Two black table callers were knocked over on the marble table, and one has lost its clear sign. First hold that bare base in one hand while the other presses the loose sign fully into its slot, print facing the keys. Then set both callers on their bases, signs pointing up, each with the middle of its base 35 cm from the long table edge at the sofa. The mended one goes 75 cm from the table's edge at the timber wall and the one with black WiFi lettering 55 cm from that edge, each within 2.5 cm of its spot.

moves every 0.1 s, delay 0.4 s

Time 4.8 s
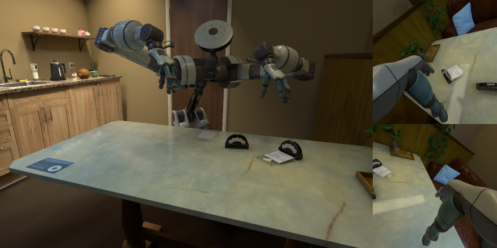C516 R481531506501600499542499409119t521486652i530630654m506630655e386476609 L610550541500600500459500591119t522514652i530370654m506370654e692522631

hold
Ri499500500m500498500
Ri497500500m500476498
Ri494500500m501446482
Ri493500499m502432454
Rm502449448
Rm502477461
Ri499503499m501494483
Rm501498492
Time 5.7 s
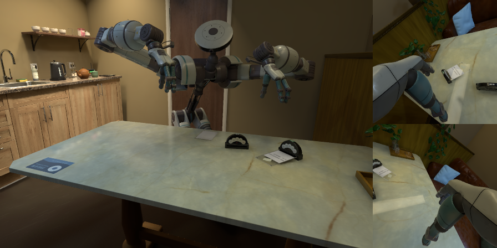C516 R481531506501600499542499409103t521486652i526629653m506591646e386476609 L610550541500600500459500591119t522514652i530370654m506370654e692522631

Rm500500494
L498501501500502500500t500499500
L494503502500505500500t500493502i500505501m500503500
L487506504500511500500t500499500i500501500m500502500
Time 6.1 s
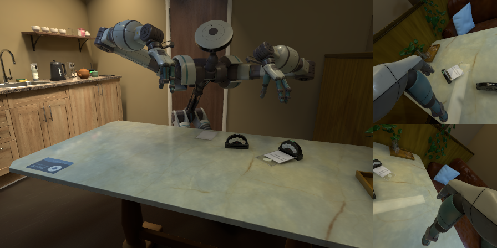C516 R481531506501600499542499409084t521486652i522627654m508555598e386476609 L610550541500600500459500591119t522514652i530370654m506370654e692522631

L480510507500517500500t500499500i500501500m500502500
L475513509500522500500i500499500m500501500
L472515511500525500500e503511505
L471515511500526501500e502510505
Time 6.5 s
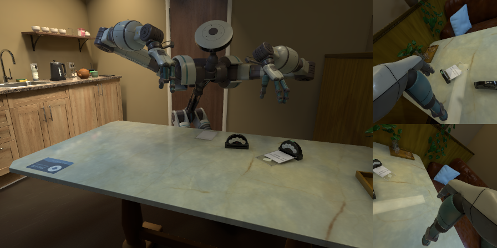C516 R481531506501600499542499409085t521486652i522629653m508555593e386476609 L608551542500600500464500593118t522510653i530373654m506371654e692522631

L470515511500526501500
L470515511500526501500
L470516511500526501500
L470516510500526501500
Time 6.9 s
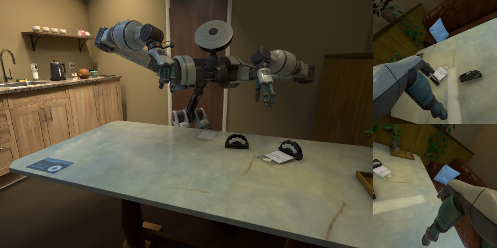C516 R481531506501600499542499409085t521486652i522629653m508555593e386476609 L597556546501600500496500600118t522511652i530373654m506372654e693526632

L470516511501527501500
L470516511501527501500e494511491
L470515511500526501500
L470515511500526501500
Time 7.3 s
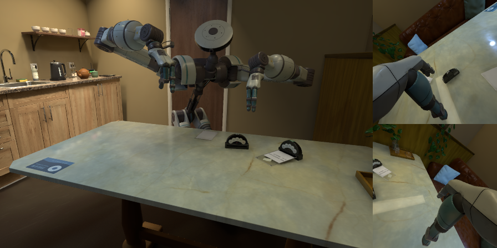C516 R481531506501600499542499409085t521486652i522629653m508555593e386476609 L585563551501600500534500594118t522511652i530373654m506372654e693532631

L470516511501527501500
L469516510501527500500
L470516510500526500500
L470515511500526501500e484511479
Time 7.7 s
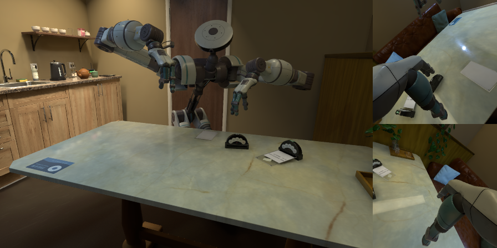C516 R481531506501600499542499409085t521486652i522629653m508555593e386476609 L572569556501600500568500574118t522511652i530373654m506372654e690537628

L470515511501526501500
L470515511501526500500
L470516511500526500500
L470516510500526500500
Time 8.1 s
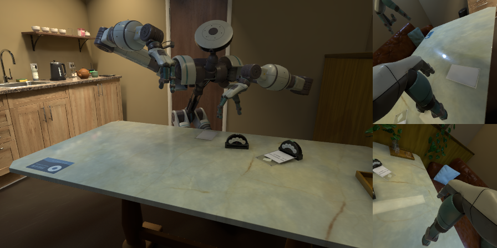C516 R481531506500600499542499409085t521486652i522629653m508555593e386476609 L559576560501600500591500542118t522511652i530373654m506372654e684543619

L470515511501526500500
L471514511500525500500
L473513509500523500500e471509476
L479511507500518500500e476505481
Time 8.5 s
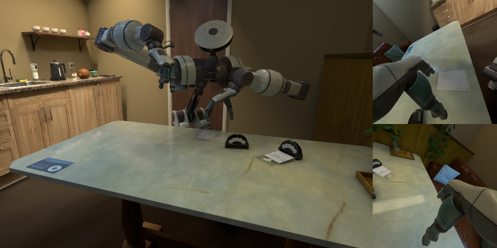C516 R481531506500600499542499409085t521486652i522629653m508555593e386476609 L546582565500600500600500504118t522511652i530373654m506372654e675549609

L486507505500512500500
L493504503500506500500
L497501502
hold
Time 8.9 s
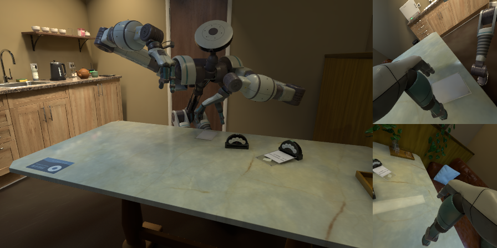C516 R481531506500600499542499409085t521486652i522629653m508555593e386476609 L534588570500600500595500468118t522511652i530373654m506372654e662555598

hold
L500501500
L500508499
L499517498
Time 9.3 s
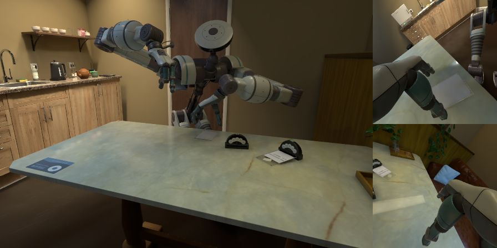C516 R481531506501600499542499409085t521486652i522629653m508555593e386476609 L531590571500600500592500461118t522511652i530373654m506372654e658556594

L499526498501500500500
L498532498
L499528498e499513504
L499521499e500508503
L500513499
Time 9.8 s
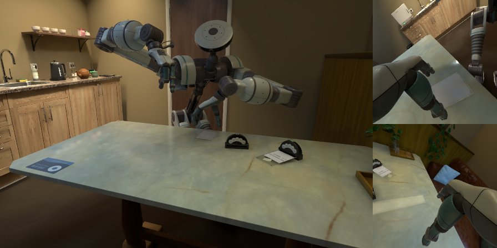C516 R481531506501600499542499409085t521486652i522629653m508555593e386476609 L531593570500600500592500461118t522511652i530373654m506372654e657558595

L500509500
L500504500
hold
hold
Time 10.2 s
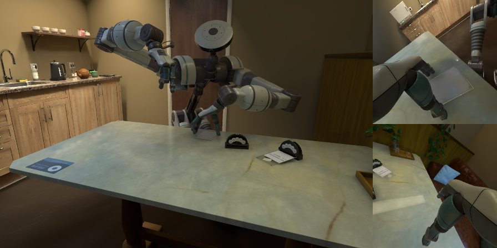C516 R481531506501600499542499409085t521486652i522629653m508555593e386476609 L531604570500600501592500461118t522511652i530373654m506372654e657564596

L500503500
L500504500
L500504500
L500504500
hold
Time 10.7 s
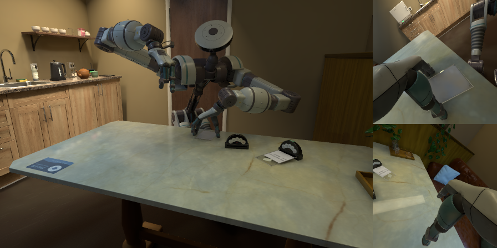C516 R481531506501600499542499409085t521486652i522629653m508555593e386476609 L530607570500600501592500461118t522511652i530373654m506373654e657565597

hold
R506504500501498499500 Lm500500501
R514510500503495498500 L500503500t500495501i500502500m500503501
R527519500506491496500 Lt500492501i500505500m500507501
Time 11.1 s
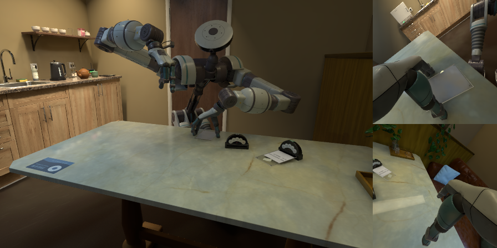C516 R481531506501600499542499409085t521486652i522629653m508555593e386476609 L530607570499600501592501461118t522511652i530373654m506373654e657566597

R536525501508488494500 Li500508500m500510500
R536526501509488494500 Lt500494500m500512500
R532523501508489494500e507518469 L501502499t500495500i500505500m500506501
R531521501507490494500e511503475 Lt499494500i500504500m500507501
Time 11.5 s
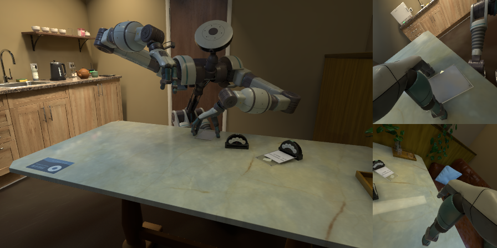C516 R484533506502600501545500411085t521486652i522629653m508555593e386478606 L530607570498600501592502461117t522510653i530374655m506373654e657566598

R531520501506490494500e513499476 Lt499498500i500501500m500502501
R531520501506490494500e514500475 Lt500495501i500503501m500505501
R530521501507490494500 L501502500t500492501i500505501m500506501
R530521501507490494500
